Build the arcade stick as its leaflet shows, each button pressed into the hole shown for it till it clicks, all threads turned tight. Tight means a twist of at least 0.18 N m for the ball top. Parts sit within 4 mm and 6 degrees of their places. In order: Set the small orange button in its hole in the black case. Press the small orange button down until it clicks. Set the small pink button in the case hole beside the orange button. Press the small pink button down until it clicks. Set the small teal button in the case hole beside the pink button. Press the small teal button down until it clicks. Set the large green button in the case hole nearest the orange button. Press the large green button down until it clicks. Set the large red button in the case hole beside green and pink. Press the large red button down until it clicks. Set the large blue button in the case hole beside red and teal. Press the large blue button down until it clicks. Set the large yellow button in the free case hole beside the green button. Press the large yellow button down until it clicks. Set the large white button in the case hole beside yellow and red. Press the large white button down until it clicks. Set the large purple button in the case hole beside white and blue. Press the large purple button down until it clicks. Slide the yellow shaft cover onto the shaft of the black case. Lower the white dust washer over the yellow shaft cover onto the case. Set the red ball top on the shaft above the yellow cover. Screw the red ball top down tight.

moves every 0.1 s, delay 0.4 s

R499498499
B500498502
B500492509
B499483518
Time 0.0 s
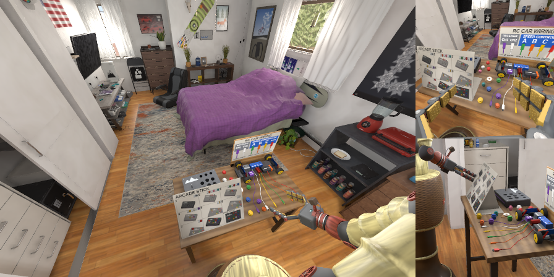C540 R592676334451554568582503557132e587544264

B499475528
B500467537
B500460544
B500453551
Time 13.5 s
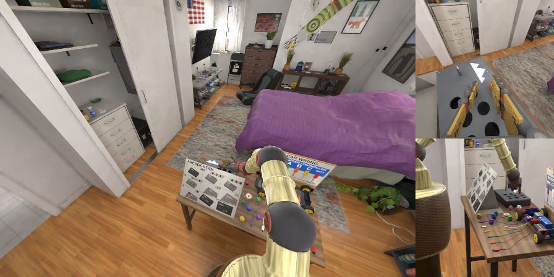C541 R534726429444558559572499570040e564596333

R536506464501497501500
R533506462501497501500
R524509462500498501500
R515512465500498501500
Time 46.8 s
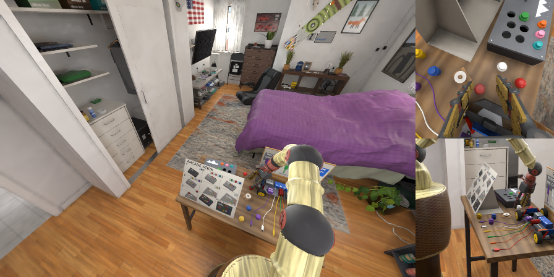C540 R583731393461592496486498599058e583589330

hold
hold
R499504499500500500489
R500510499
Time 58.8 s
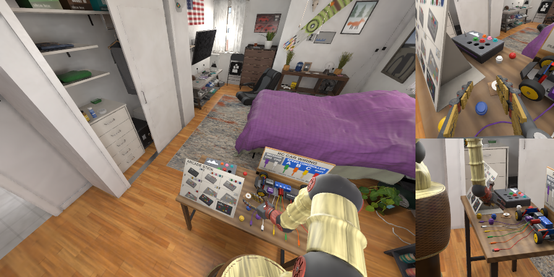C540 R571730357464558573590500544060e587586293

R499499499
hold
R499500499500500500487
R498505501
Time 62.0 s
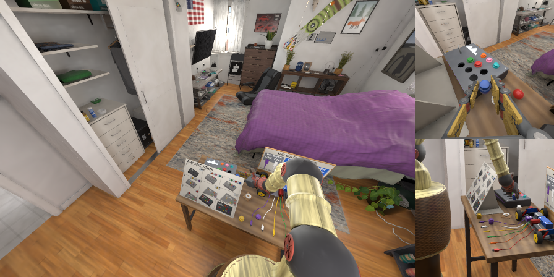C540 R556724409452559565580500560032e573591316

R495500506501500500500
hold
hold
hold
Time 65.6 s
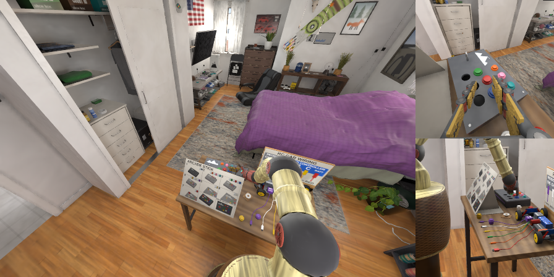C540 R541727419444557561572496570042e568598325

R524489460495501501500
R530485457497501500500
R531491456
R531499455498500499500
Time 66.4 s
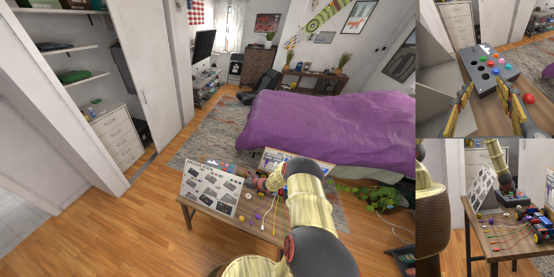C540 R556723394445560558572499569060e577587312

R513504448497500497500
R503505447496500496500
R495505447495500496500
R486505448494500495500
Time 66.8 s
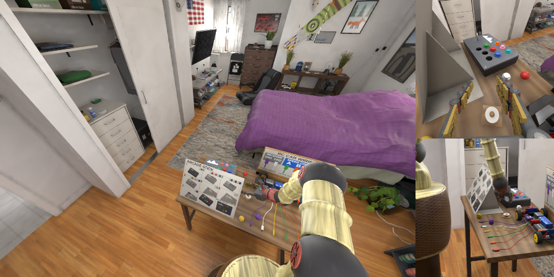C540 R566725374446562556572500569060e584585303

R482506449494500495500
R480506453495499496500
R482506458497499497500
R487505468
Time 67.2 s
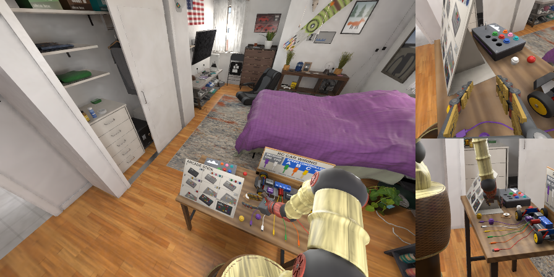C540 R565728353450569553572500569060e584580295

R492504479499500500500
R496502490
hold
hold
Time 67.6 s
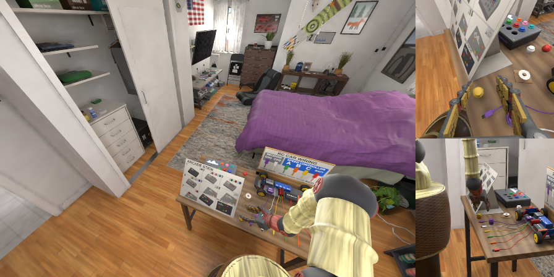C540 R558731337453573550572499569060e582577289

hold
R498505501500500500487
R496512502
R496516502
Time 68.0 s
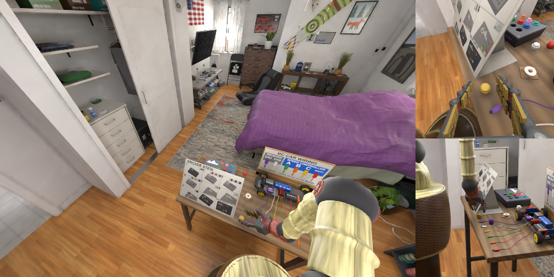C540 R557731334453573549572500569060e582578288

R498515501
R499514500
R500511499
R500507498
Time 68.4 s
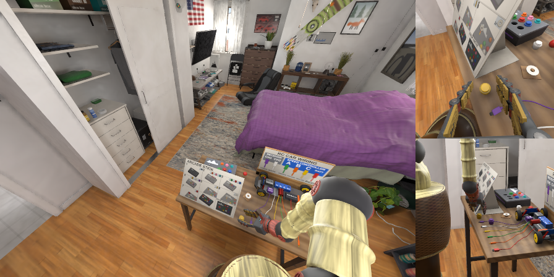C540 R556736335452573549572500570060e582582291

R500502499
R499499499500500500474
hold
hold
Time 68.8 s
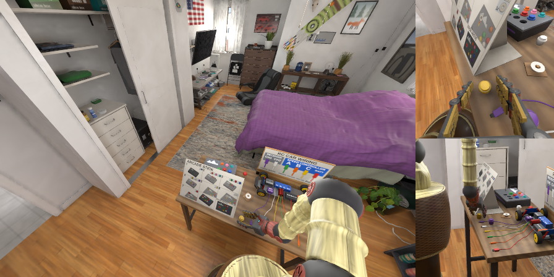C540 R556741335452573549572500570055e583587292

hold
hold
R500499500500500500495
hold
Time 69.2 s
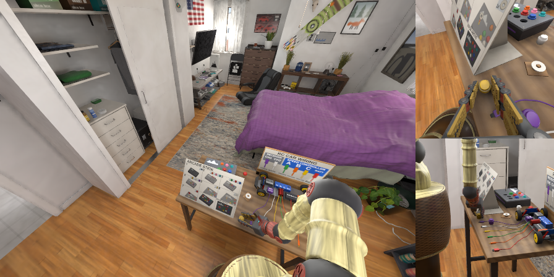C540 R556741335452573549572500570033e583587293

R500499499
hold
R500497500
R501490502
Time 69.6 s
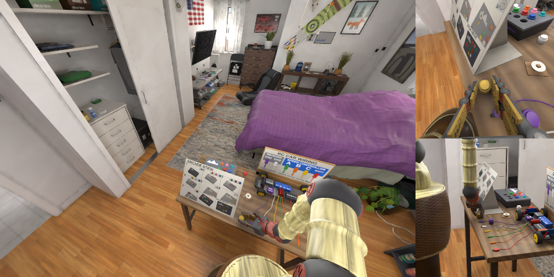C540 R556741335452573549572500570033e583587293

R504480507
R510472518
R516469529
R521472538500498500500
R525479544500496500500
R526487547501496500500
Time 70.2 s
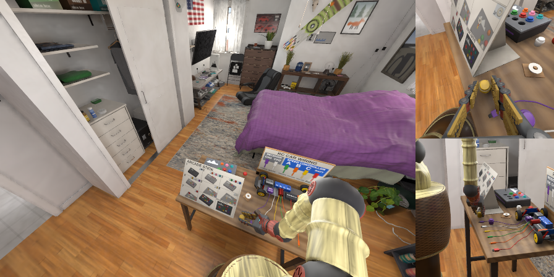C540 R557736337453573549572500569033e582581292

R526492548501496500500
R522494549501497500500
R515495550501497500500
R502495551501496499500
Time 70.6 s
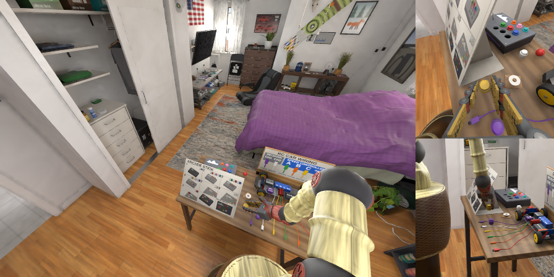C540 R567726354451573547569500572033e585576297

R490495551501496499500
R476494547501496499500
R465495541501495500500
R457495534501495500500
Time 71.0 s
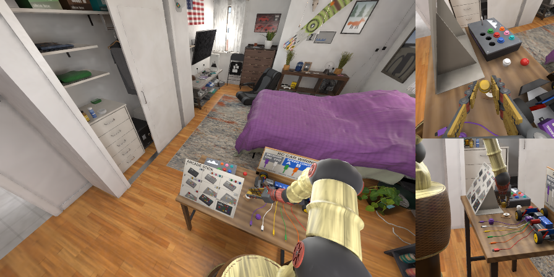C540 R574725375448573544565501576033e586581307

R452495529501496500500
R449495524501496500500
R448495523501496501500
R448496523501495501500
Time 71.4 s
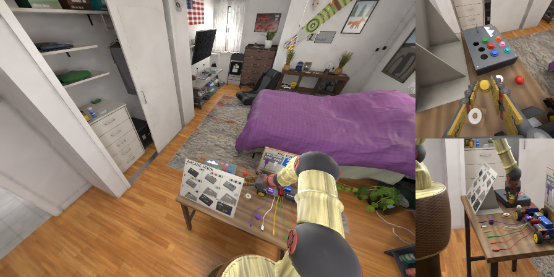C540 R564724394445573540559500581033e579584317

R449498522500495500500
R452499521500496500500
R456500519
R467500514
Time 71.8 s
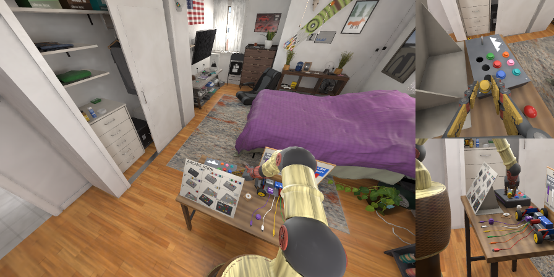C540 R544723405443573537554500584033e567586323

R479500508
R491500502
hold
hold
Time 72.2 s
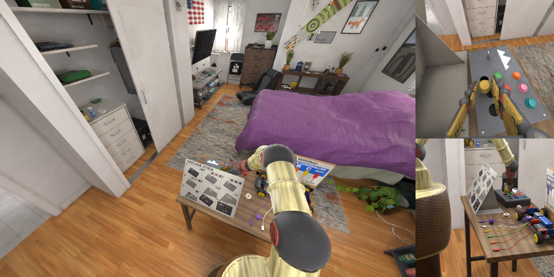C540 R525723414441574533550500587033e558588328

hold
hold
R501503499
R502507499
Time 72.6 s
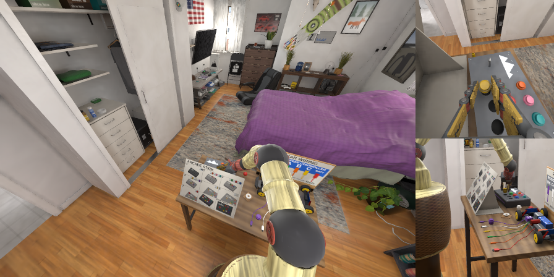C540 R521724416441573534550500587033e556589329

R502509499
R502507499
R501506499
R501504499
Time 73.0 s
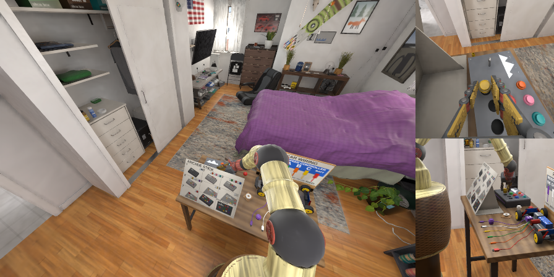C540 R521726416441573534550500587033e556591329

R500502499
R500499499500500500510
R501499499500500500508
hold
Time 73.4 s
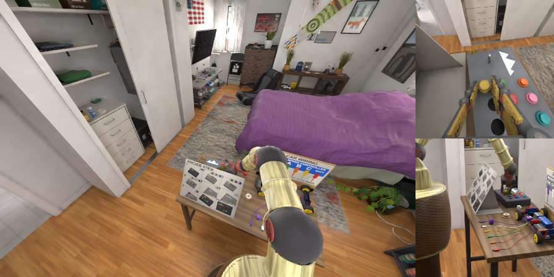C540 R521729416441573534550500587033e557593330

hold
hold
hold
R500497499
R499491498
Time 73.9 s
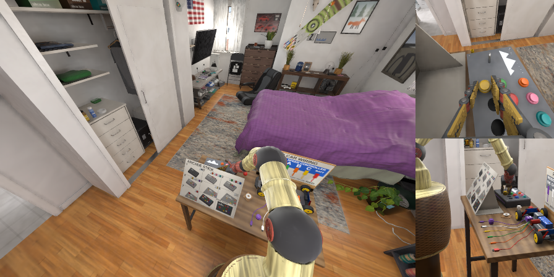C540 R522729416441573534550500587034e557594331

R498484496500498500500
R493485490500493500500
R488493483500488500500
R489501485500490500500
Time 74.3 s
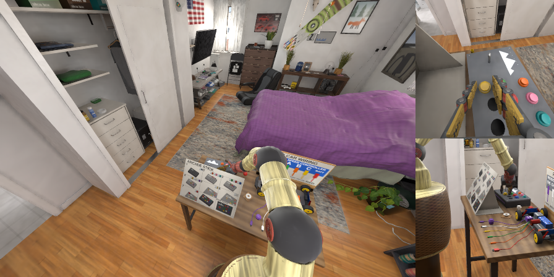C540 R521729416441573534550500587041e557593330

R494504492500494500500
R498507496
R500509496
R500513495
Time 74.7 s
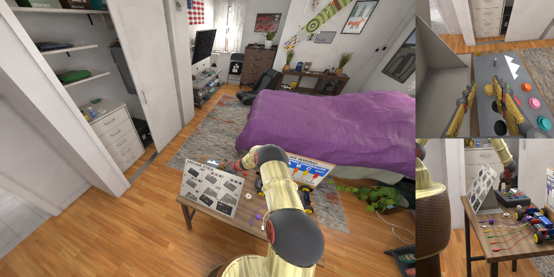C540 R518725412438573527540500592041e556590330

R500517494
R500517494
hold
hold
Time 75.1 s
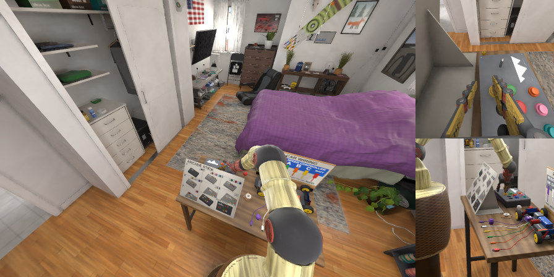C540 R517727411437573526537498593041e556592331

R504508493
R511499493495500500519
R526491495496503501500
R541484497498507502500
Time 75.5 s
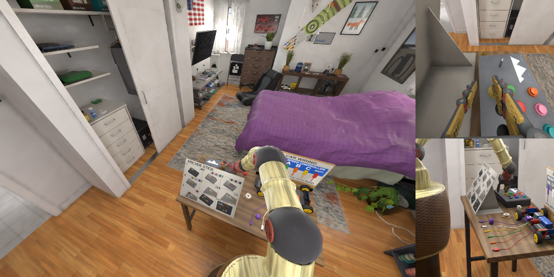C540 R517727413437572528537496593041e556593332

R551484500501509502500
R553492501502511502500
R549500500503514504500
R544501499504517505500
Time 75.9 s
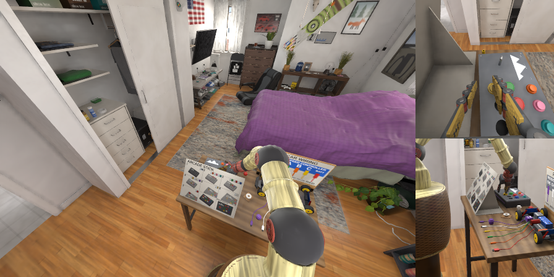C541 R525725410437572528539499592041e562589328

R536501496505521505500
R529500495506524506500
R524502493506525506500
R523505492506525506500
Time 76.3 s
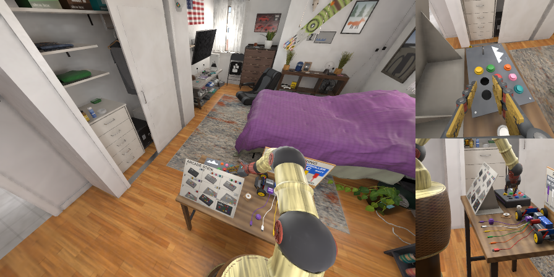C540 R544723411439568541555498584042e572589324

R524511491504520505500
R524515491503513503500
R520515493502507501500
R514513494
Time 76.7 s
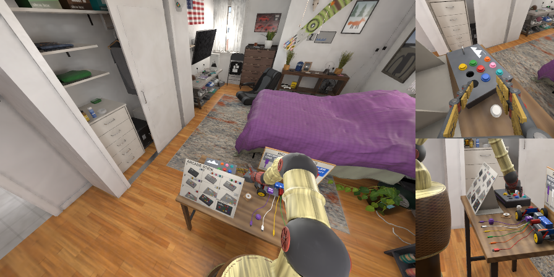C540 R557724409452559565580498560060e574591317

R506506497
R501501498
hold
hold
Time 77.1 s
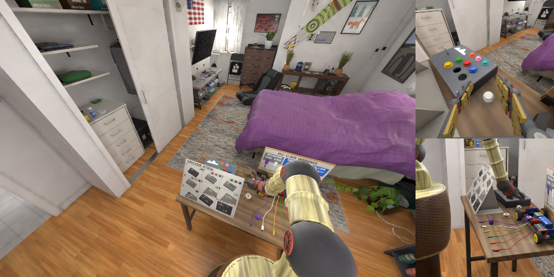C540 R566730406461554575589500546060e578597316

hold
hold
R500505500500500500487
R500512501
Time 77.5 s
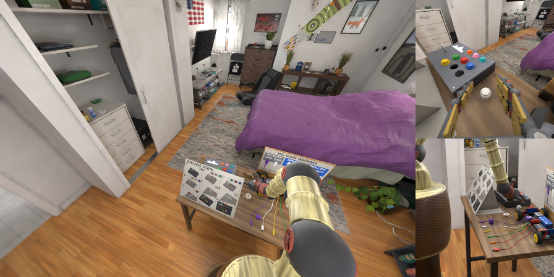C540 R567731406462554575589500546060e578598316

R499518501
R499517501
R499515500
R500510499500500500472
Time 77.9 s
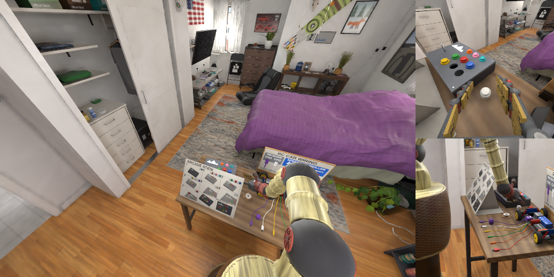C540 R567733406462554575589500546060e578598316

R500505499
R500501499
hold
hold
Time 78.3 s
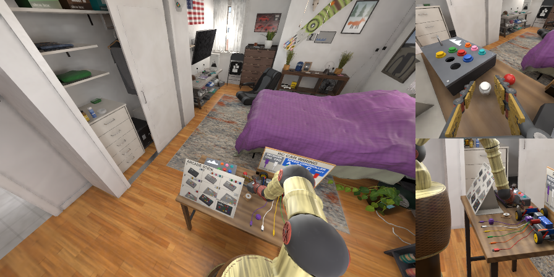C540 R567741407461554574589500546041e579606319

R498489500500500500495
R496477502
R493461504
R488454506500499500500
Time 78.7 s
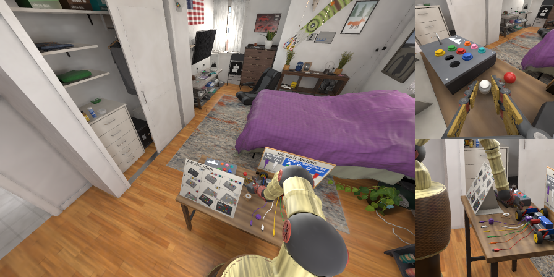C540 R567742407461554574589500546033e580607319

R478456512500492500500
R467465516500483500500
R458480515500477500500
R452494509500474500500
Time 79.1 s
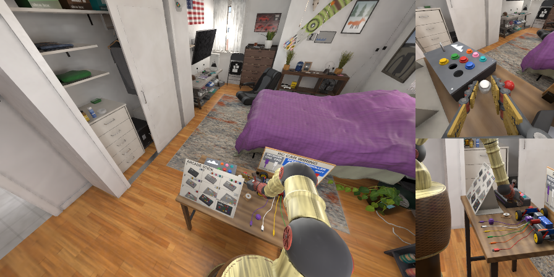C540 R565729408462554575589500546033e576596316

R451503503500476500500
R455507499500480501500
R466510498501488501500
R478510498
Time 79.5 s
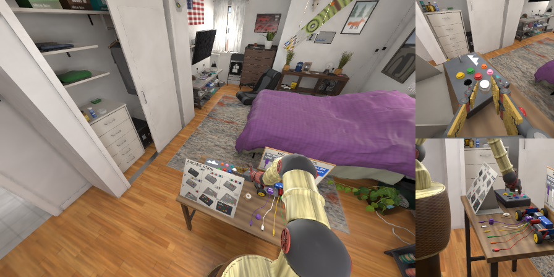C540 R548720414442555560572500569033e572592321

R490506498
hold
hold
hold
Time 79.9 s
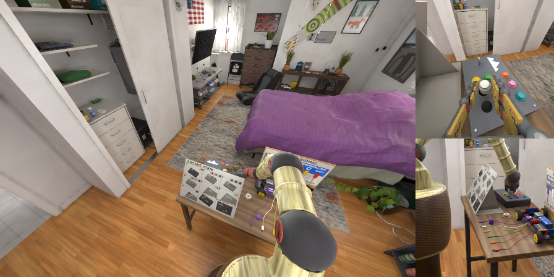C541 R534724414431554549558500582033e569597326

hold
hold
hold
hold
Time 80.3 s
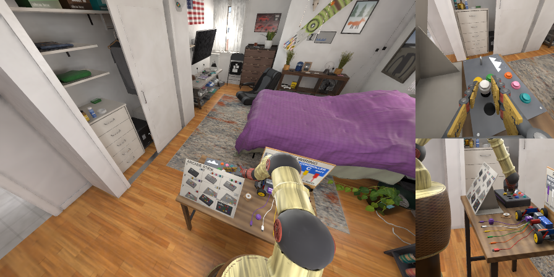C540 R533724414431554549558500582033e568597326

R500503500
R500509500
R500511500
R500509499
R500504499
R500500498500500499510
R500498499500500499508
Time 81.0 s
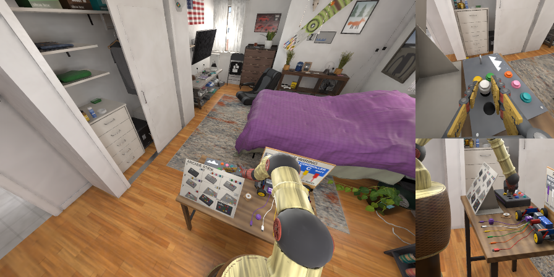C540 R534727415431554549558500582033e569600328

hold
R500499499
hold
hold
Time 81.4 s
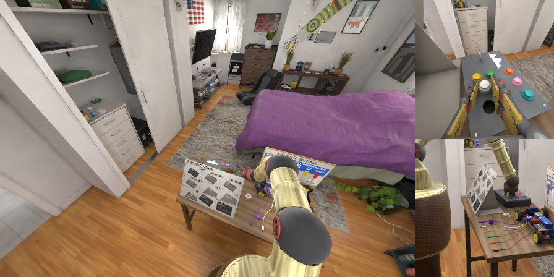C540 R534729414432554549558499582033e568601328

R500497499
R500491498
R498485497
R492486491500496500500
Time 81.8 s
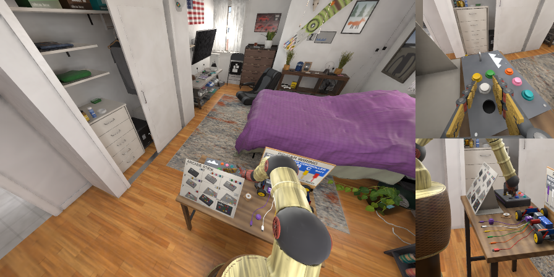C540 R534729414432555549558499582041e569601328

R486493485500492500500
R488500487500493501500
R493503492
R498507495500499500500
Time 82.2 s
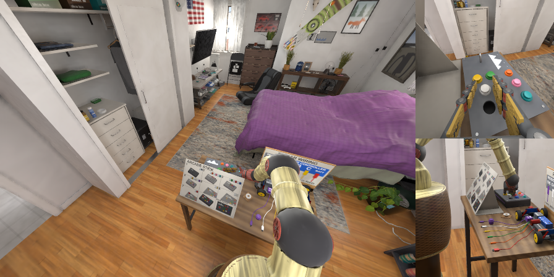C540 R533726414432555549558499582041e568598327

R499509496
R500513495
R500517494498500500500
hold
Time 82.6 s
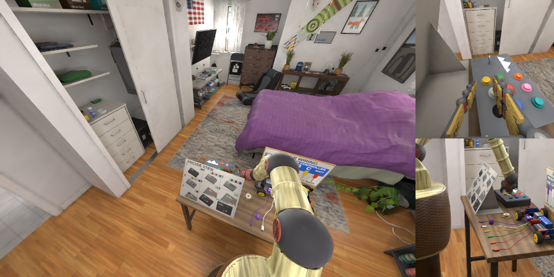C540 R529726410428554543551500586041e567598327

R499516494
hold
hold
R503507490
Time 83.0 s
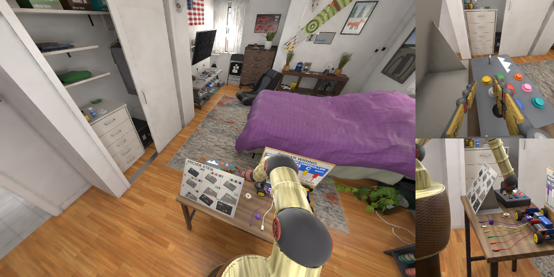C540 R529727411428552545551496586041e568601329

R509499486494500499519
R525492480495503499500e511486487
R539486474496507499500e517482480
R546485472497510500500
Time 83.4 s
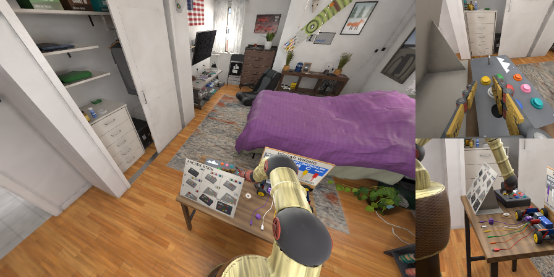C540 R529727412428552545551496586041e568601329

R547492471498512499500
R545502468498512499500
R543504466498511499500
R539505461498512499500
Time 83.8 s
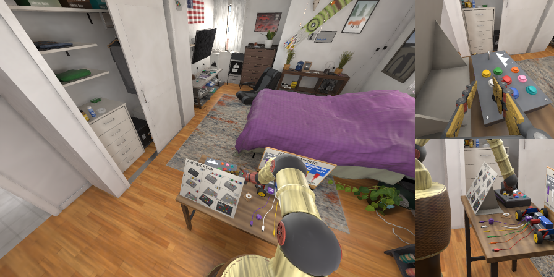C541 R540723402431555547556499583045e574593319

R535505457499513499500
R530505453499513499500
R527504451499513499500
R523504450498513499500
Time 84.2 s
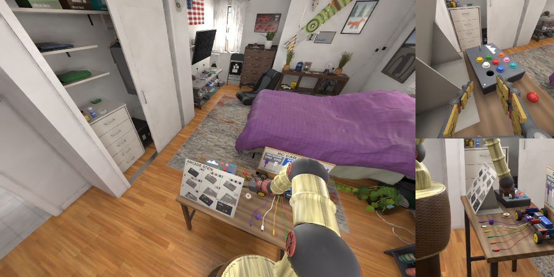C540 R559724389440556557569501572060e583589310

R521505449498513499500
R519506448499514498500
R519506448499514498500
R518506450499511499500
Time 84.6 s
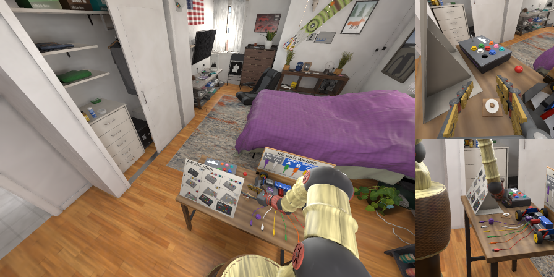C540 R571726370452558566581500558060e588586298

R516506455499507500500
R512506467
R508505478
R504502489499500499500
